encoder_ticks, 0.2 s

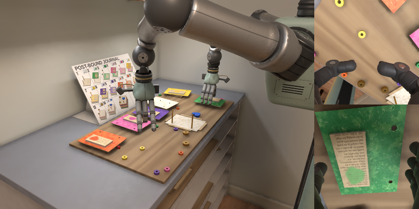R joints 112 57 -128 120 -68 1 58, 439 -308 910, 0 0 -100, -2 100 0, 122, tips 0 -71 145, 23 69 147, 0 69 146, -23 69 147. L joints 119 47 -123 111 -74 14 -81, 499 277 993, 0 1 -100, 63 -77 -1, 28, tips 0 24 129, 23 -102 129, 0 -22 131, -23 -103 129. Torso joints 750. Base. Camera 49 948 1373, 47 -80 -37, -86 -51 1
3326,2697,594,3411,1278,2063,2709,122,0,-71,145,23,69,147,0,69,146,-23,69,147,3405,2584,648,3310,1211,2205,1131,28,0,24,129,23,-102,129,0,-22,131,-23,-103,129,750,0,0,2048

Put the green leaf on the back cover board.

3301,2696,594,3402,1292,2044,2702,122,0,-71,145,23,69,146,0,69,146,-23,69,146,3406,2584,648,3310,1210,2206,1131,28,0,23,129,23,-102,129,0,-22,131,-23,-102,129,749,0,0,2048
